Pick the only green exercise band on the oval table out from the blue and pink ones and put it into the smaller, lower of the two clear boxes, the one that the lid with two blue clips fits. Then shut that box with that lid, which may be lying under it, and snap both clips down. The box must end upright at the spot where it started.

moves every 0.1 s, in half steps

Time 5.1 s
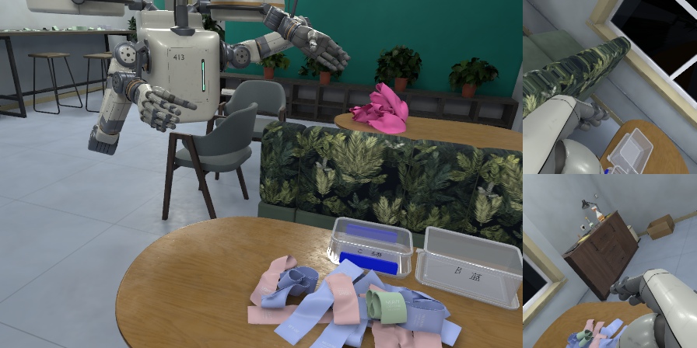C523 R457548459595528484485493401096t515488623i521606624m504606625r487607622l472604602e382590520 L550519520529539413411478460096t515512623i521394624m504394625r487393622l472396602e539508611

hold
Lt500501499i500498499
Lt500508497i500491496m500495498r500498499
Lt499515492i500484491m500490494r500492495l499495497
Lt501520487i500478485m500481487r500485490l499489492
Lt502518486m500481486r500483488l498482484
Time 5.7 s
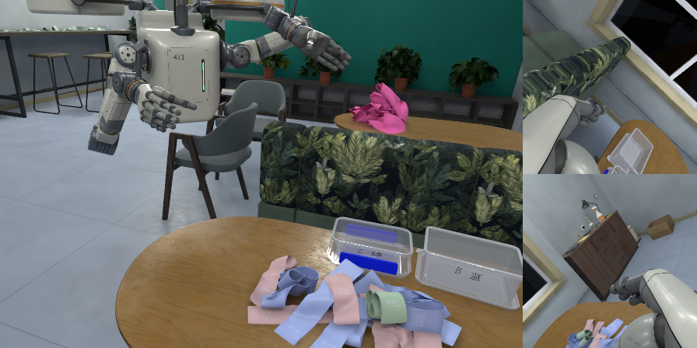C523 R457548459595528484485493401096t515488623i521606624m504606625r487607622l472604602e382590520 L550519520529539413411478460096t515526616i521381618m504384619r487386617l471391599e539508611

Lt500511490i500489489l499486487
Lt499506494m500493494r500492494
Lr500494495l499496495
Ll499497496
hold
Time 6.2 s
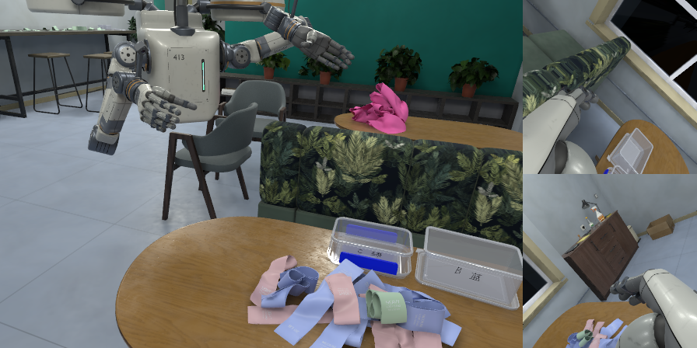C523 R457548459595528484485493401096t515488623i521606624m504606625r487607622l472604602e382590520 L550519520529539413411478460096t515536607i521370607m504370608r487370605l470377586e539508611

L499504497500502504500
L496510494500504509500
L493516490500508515500
L491520485498512523500
L487522481496516529500e506526505
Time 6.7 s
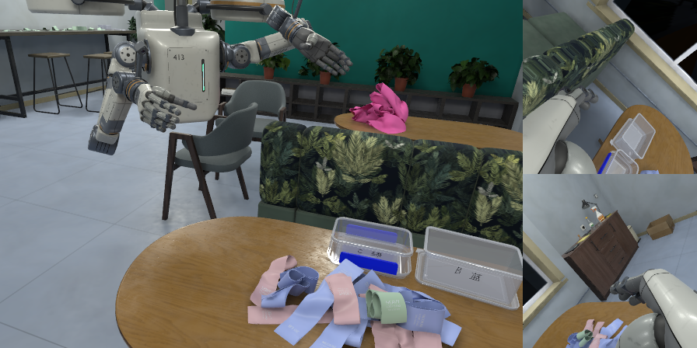C523 R457548459595528484485493401096t515488623i521606624m504606625r487607622l472604602e382590520 L548522518519541411412467466096t515536607i521370607m504370608r487370605l470376585e540511612

L479522478494520532500e506530505
L471520472490524537500e507536503
L465516467485526544500e508542501
L459504464480530550500e508546497
L455488462474534554500
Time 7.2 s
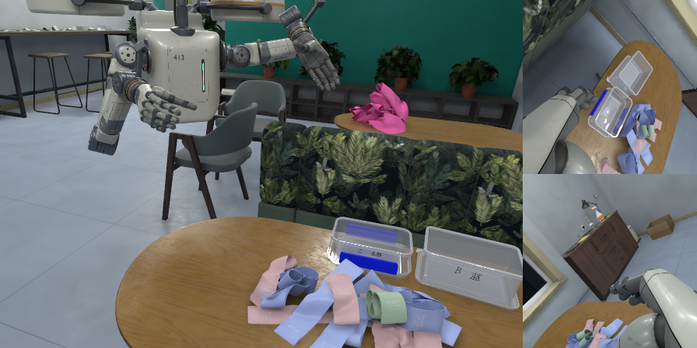C523 R457548459595528484485493401096t515488623i521606624m504606625r487607622l472604602e382590520 L539526509483530406427432492096t515536607i521370607m504370608r487370605l470376585e542521612

L454470462466534557500
L457452463458532560500
L465428467450532563500
L484410473444528567500
L508398482440522570500e502568466
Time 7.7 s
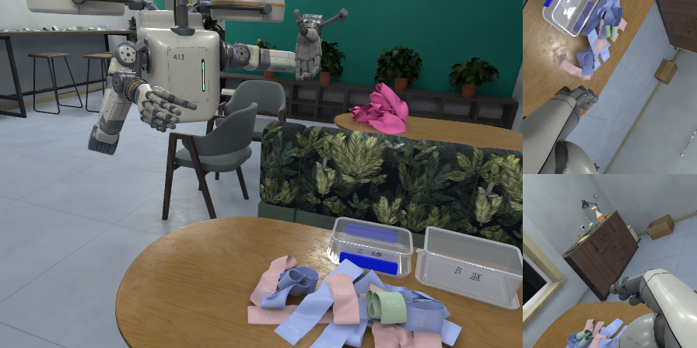C523 R457548459595528484485493401096t515488623i521606624m504606625r487607622l472604602e382590520 L528508500453470417479412543096t515536607i521370607m504370608r487370605l470376585e544537608

L535392491436516574500e499570458
L564398498436508579500e495566454
L598412500437502586500e491566448
L625440499443494588500e487562441
L644476492455490591500e485556436
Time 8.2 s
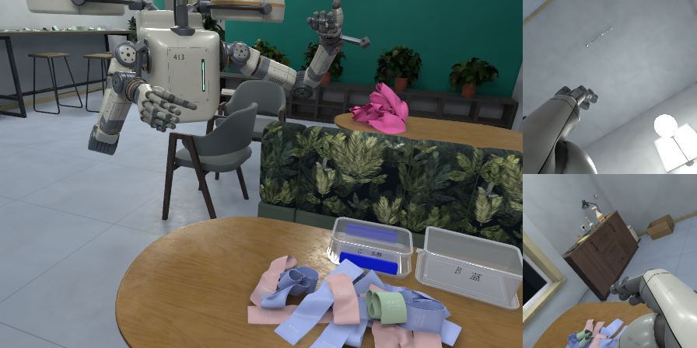C523 R457548459595528484485493401096t515488623i521606624m504606625r487607622l472604602e382590520 L550481501499409458535461585096t515536607i521370607m504370608r487370605l470376585e543555594

L650516478465488596500e480550432
L642558458478488598500e477542428
L624598433492492600500
L591628409507500597500e473526424
L549646391517508593500e472516426
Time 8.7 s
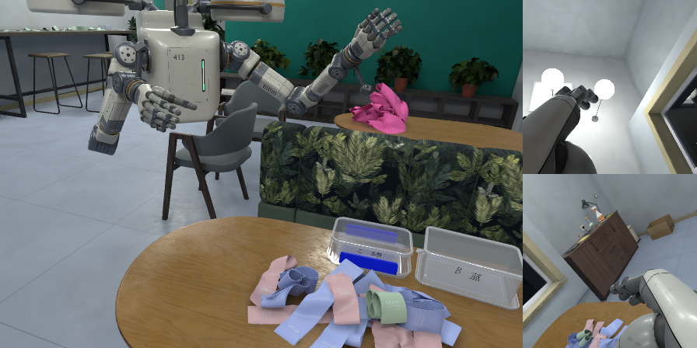C523 R457548459595528483485493401096t515488623i521606624m504606625r487607622l472604602e382590520 L589500488577441475539512591096t515536607i521370607m504370608r487370605l470376585e536565574

L507652376526516588500e476502428
L471652371531522586500e479490429
L440636379535528579500e487476437
L422620395539528574500e493462442
L418602419539524568500e500452452
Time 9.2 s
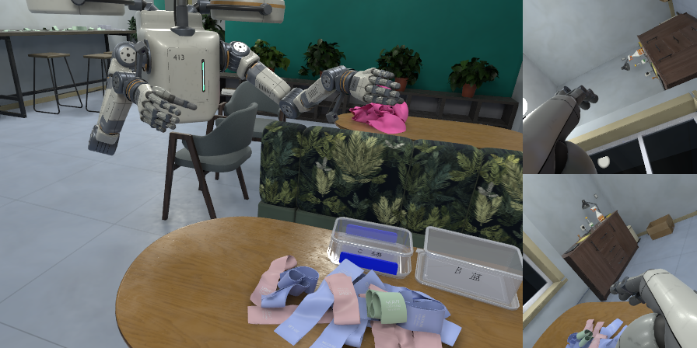C523 R457548459595528483485493401096t515488623i521606624m504606625r487607622l472604602e382590520 L580541454586520452545517588096t515536607i521370607m504370608r487370605l470376585e531562555

L425584447539516564500e503446460
L445564475536508556500e505444469
L459548495533502548500e506446476
L471536507530496540500e506450481
L481526513528494535500e502456481
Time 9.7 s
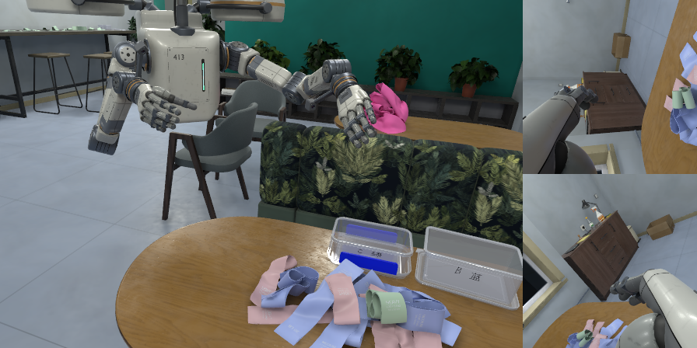C523 R457548459595528484485493401096t515488623i521606624m504606625r487607622l472604602e382590520 L564561447559571463543511590096t515536607i521370607m504370608r487370605l470376585e532547547

L486516518525492531500e502456486
L489510519522490525500e500464489
L495506522517490521500e502472495
L494502517514492517500e500476496
L498500514511492514500e502476496
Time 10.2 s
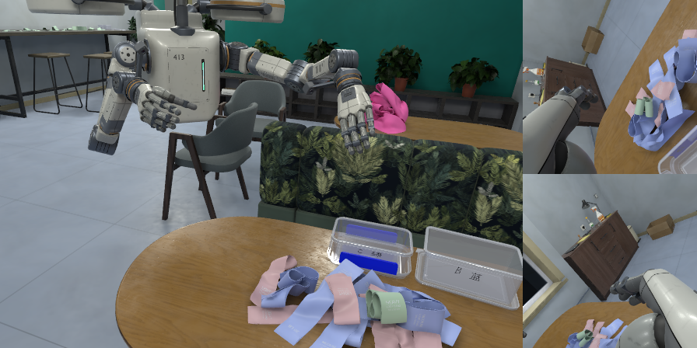C523 R457548459595528484485493401096t515488623i521606624m504606625r487607622l472604602e382590520 L561564453543589483534502594096t515536607i521370607m504370608r487370605l470376585e532538544

L498500510508494510500
L501498507
hold
L500500500500500500500
hold
hold
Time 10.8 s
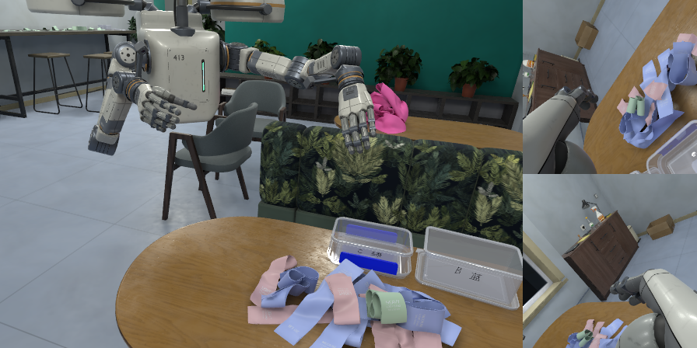C523 R457548459595528484485493401096t515488623i521606624m504606625r487607622l472604602e382590520 L561564454539591487531500595096t515536607i521370607m504370608r487370605l470376585e532536544

hold
R500504500 L500504500
R500514500e499514502 L500514500e500512500
R500526500e500528500 L500526500e500526500
R500538500e501538498 L500536500e500536500
R500544500e499542502 L500544500e500544500
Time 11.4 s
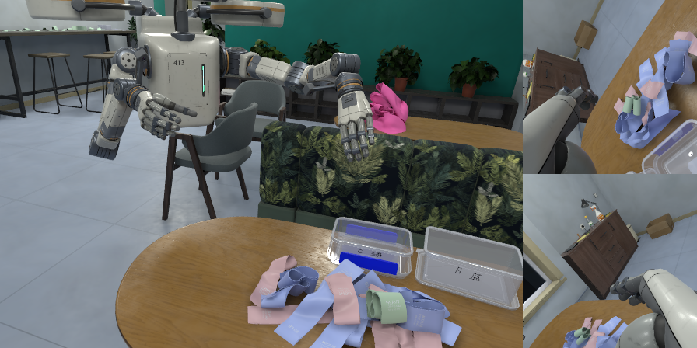C523 R457554459595528484485493401096t515488623i521606624m504606625r487607622l472604602e382595520 L561570454539591487532500595096t515536607i521370607m504370608r487370605l470376585e533541544

R500554500e498546510 L502554501e499550502
R500548500e499542506 L500548500e500544500
R500540500e500540500 L500540500e500540500
R500540500e501540498 L500540500e500540500
R500542500e500540500 L500542500e500540500
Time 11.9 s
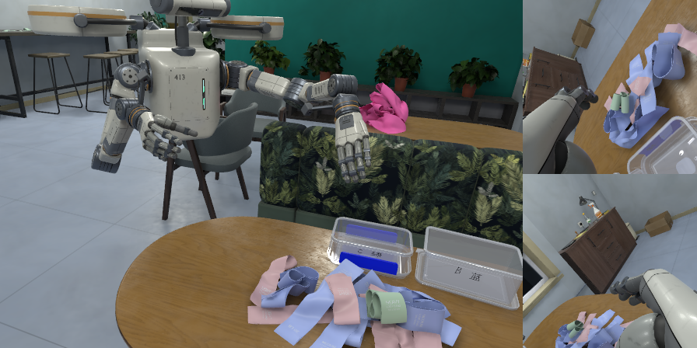C523 R457567459595528484485493401096t515488623i521606624m504606625r487607622l472604602e381607521 L561583454539591487532500595096t515536607i521370607m504370608r487370605l470376585e533554544

R500542500e500540500 L500542500e500540500
R500538500e501540498 L499538502e500540500
R500538500e501540498 L499538502e500540500
R500540500e501540498 L500540500e500540500
R500540500e501542498 L500542500e498540499
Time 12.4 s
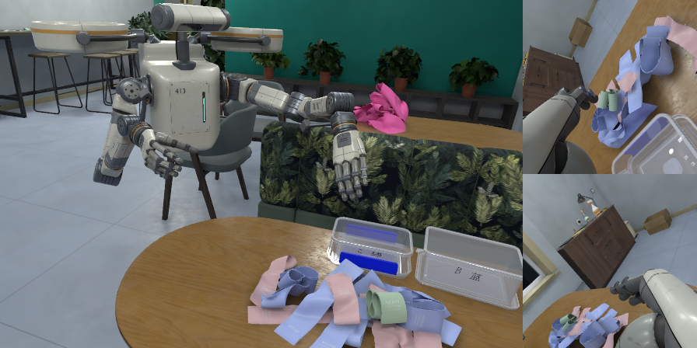C523 R457578459595528484485493401096t515488623i521606624m504606625r487607622l472604602e381618521 L561594454539591487531500595096t515536607i521370607m504370608r487370605l470376585e533565544

R500542500e500542500 L500540500e498540499
R500540500e500540500 L500540500e498540499
R500542500e500540500 L500542500e498540499
R500540500e500540500 L500540500e500540500
R500536500e502540496 L500536500e500538500
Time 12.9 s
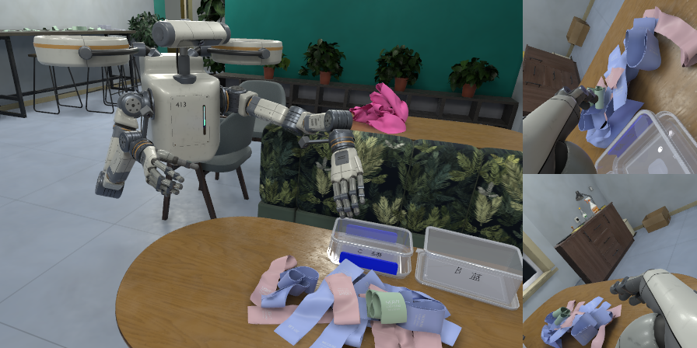C523 R457589459595528484485493401096t515488623i521606624m504606625r487607622l472604602e381629522 L561605454539591487532500595096t515536607i521370607m504370608r487370605l470376585e533576544

R500528500e503536488 L500530500e499534497
R500518500e503526488 L500520500e499524497
R500508500
hold
hold
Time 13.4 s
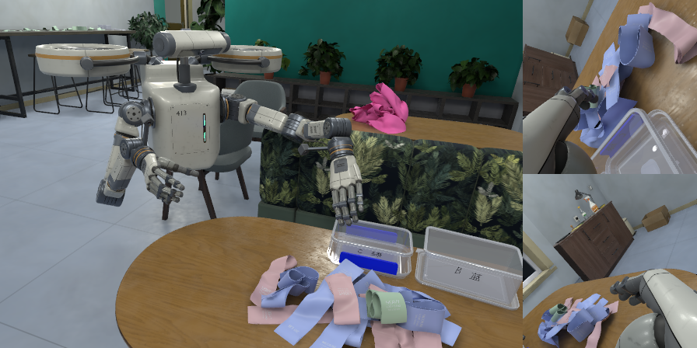C523 R457593459595528484485493401096t515488623i521606624m504606625r487607622l472604602e382635520 L561609454539591487532500595096t515536607i521370607m504370608r487370605l470376585e533581544

hold
hold
L505526494t500499501i500501501r500502502l501500500
L510550487t500496503i500503502m500501501
L509556489t500499500i500501500m500501500
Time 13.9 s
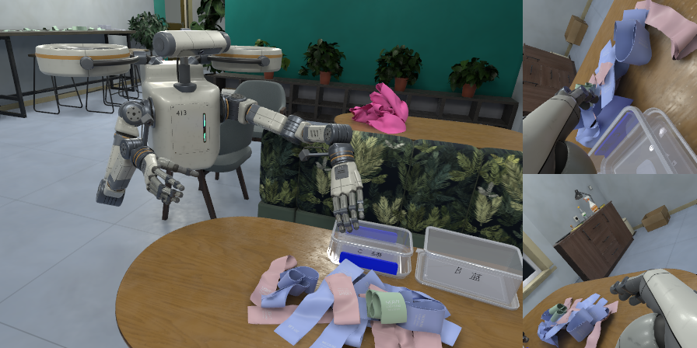C523 R457594459595528484485493401096t515488623i521606624m504606625r487607622l472604602e382635520 L562615453539591487531500595096t515535608i521371608m504370608r487371606l470377586e531583542

L505546494t500496503i500503502m500502501
L503542497499500502500t500493505i500505503m500503501
L501538498t500489507i500507504m500504502
L500522500t500503498i500498499m500499500
Li500496498m500499500
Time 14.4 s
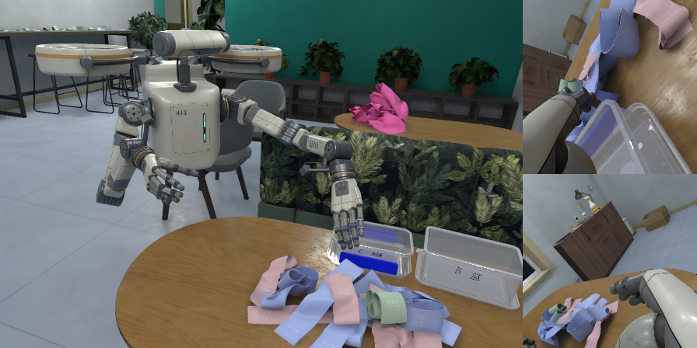C523 R457594459595528484485493401096t515488623i521606624m504606625r487607622l472604602e382635520 L563624452538591487531501595096t514529611i521377611m504373610r487371607l470377586e530586541

L500508500t502506496
Lt501502499i500511509m500511510r500512509l502511511
Lm500511509
Li500513509m500512509r500512509l501511510
Lt500497502i500503502m500501500r500505503l500503502
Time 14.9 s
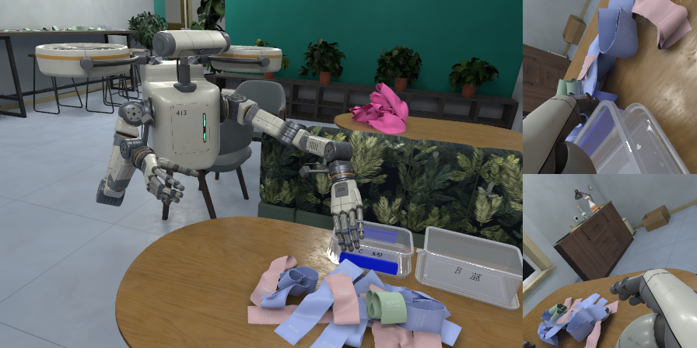C523 R457594459595528484485493401096t515488623i521606624m504606625r487607622l472604602e382635520 L562625452538592487532501595096t515535608i521382617m504382619r487383615l472388596e530587541

Lt500493505i500501499m500498498
Li500499499
Lt500492506i500503501m500501500r500502502l500501501
Lt501495504i500504502
Li500505503r500501501
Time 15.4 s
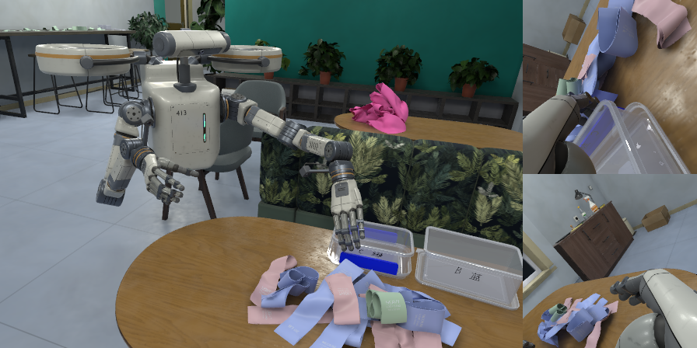C523 R457594459595528484485493401096t515488623i521606624m504606625r487607622l472604602e382635520 L563625452538592487531500595096t515528614i521381616m504382617r487384617l472389597e530587542

Lt500499500r500504501
Li500505503r500505502
Lt499501499i500506503r500504501
Li501507503
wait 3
Le495508496
Le490516493
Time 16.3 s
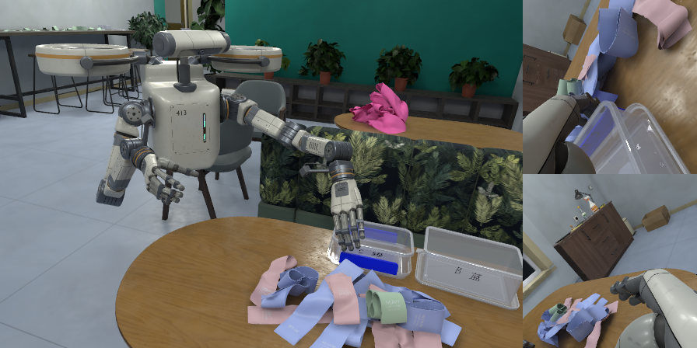C523 R457594459595528484485493401096t515488623i521606624m504606625r487607622l472604602e382635520 L562625452538592487532501595096t514531612i521383617m504382618r487386617l472389598e529587541

Le487518490
Lt501498501i500503501r500502501
Le487512490
Le484514486
L500502500e482514487
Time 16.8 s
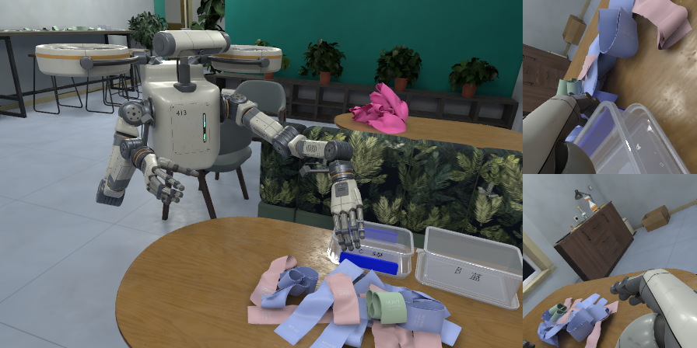C523 R457594459595528484485493401096t515488623i521606624m504606625r487607622l472604602e382635520 L562625452538592487532501595096t515532611i521384617m504382618r487386617l472389598e526591539

Le483512488
hold
Le490506493
hold
hold
